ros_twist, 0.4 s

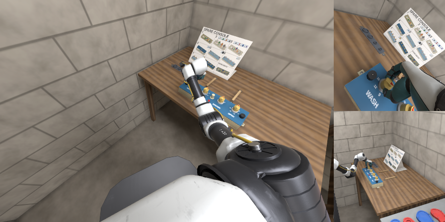R 569 -495 89, 0 -1 -100, 66 -75 0, 25, tips 15 26 124, 25 66 126, 6 67 125, -10 42 57, -22 41 51. Base. Head -25 52. Camera 77 -37 618, 53 -26 -81, -42 -91 1

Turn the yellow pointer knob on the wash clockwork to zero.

twist: {linear: {x: 0.001, y: -0.001, z: 0.000}, angular: {x: 0.00, y: 0.00, z: 0.35}}
gripper: {position: 0.010}
thumb: {thumb_x: 0.000, thumb_y: 0.000, thumb_z: 0.000}
index: {index_x: 0.000, index_y: 0.000, index_z: 0.000}
middle: {middle_x: 0.000, middle_y: 0.000, middle_z: 0.000}
ring: {ring_x: 0.000, ring_y: 0.000, ring_z: 0.000}
little: {little_x: 0.000, little_y: 0.000, little_z: 0.000}
cmd_vel: {linear: {x: 0.000, y: 0.000}, angular: {z: 0.000}}
head: {pan: 0.00, tilt: 0.00}
